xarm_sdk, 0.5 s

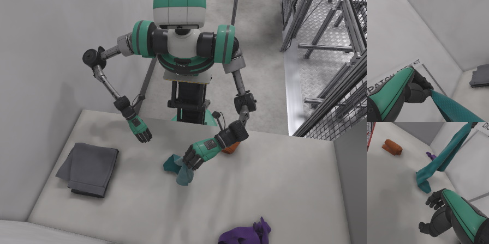R 422 -156 954, 3 5 -100, 64 76 6, 49, tips 15 15 124, 21 79 125, 4 79 125, -12 79 122, -27 81 109. L 614 125 1204, 43 -54 -73, -46 56 -69, 0, tips 15 -45 124, 22 -52 126, 4 -46 123, -13 -47 122, -28 -49 109. Base. Camera 855 219 1950, -47 -16 -87, -20 98 -8
right.set_servo_cartesian([421.7, -156.0, 954.2, 176.7, -0.2, 139.9])
right.set_gripper_position(430)
right.move_thumb(15.0, 15.2, 124.3)
right.move_index(20.6, 78.6, 125.1)
right.move_middle(4.0, 78.9, 125.4)
right.move_ring(-12.3, 78.6, 121.6)
right.move_little(-27.4, 80.9, 109.2)
left.set_servo_cartesian([613.8, 124.9, 1203.5, -136.6, -0.5, -141.1])
left.set_gripper_position(0)
left.move_thumb(14.6, -45.2, 123.7)
left.move_index(21.7, -51.8, 126.1)
left.move_middle(4.2, -45.7, 123.0)
left.move_ring(-12.9, -47.3, 121.8)
left.move_little(-27.9, -49.2, 109.0)
base.move(0.0, 0.0, 0.0)

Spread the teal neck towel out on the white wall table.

right.set_servo_cartesian([421.7, -156.1, 954.1, 176.7, -0.2, 140.0])
right.set_gripper_position(428)
right.move_thumb(14.8, 14.7, 124.4)
right.move_index(20.6, 78.8, 125.2)
right.move_middle(3.9, 78.9, 125.5)
right.move_ring(-12.3, 78.7, 121.6)
right.move_little(-27.1, 80.4, 109.1)
left.set_servo_cartesian([627.5, 146.5, 1180.6, -138.4, -0.5, -141.8])
left.move_thumb(20.7, -81.9, 101.6)
left.move_index(18.5, -27.0, 114.1)
left.move_middle(4.9, -40.0, 119.8)
left.move_ring(-12.9, -47.8, 121.9)
left.move_little(-27.8, -49.9, 109.0)
